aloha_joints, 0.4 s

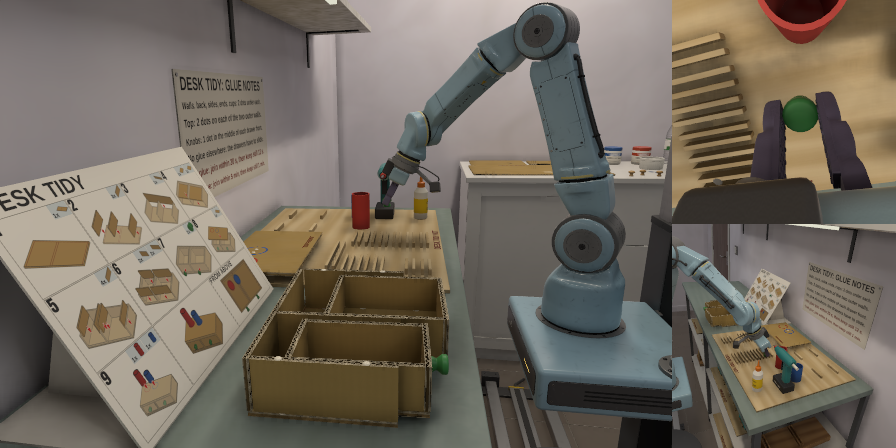R joints 27 11 -4 121 20 33 -61, 473 -191 948, 44 -1 -90, -1 -100 0, 21. Torso joints 404. Base. Camera 381 976 1205, 18 -95 -26, -98 -18 -3
[0.466, 0.186, -0.066, 2.114, 0.356, 0.571, -1.072, 0.30, 0.404, 0.000, 0.000, 0.000]

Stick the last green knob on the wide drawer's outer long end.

[0.428, 0.111, -0.100, 2.002, 0.172, 0.774, -0.983, 0.19, 0.404, 0.000, 0.000, 0.000]
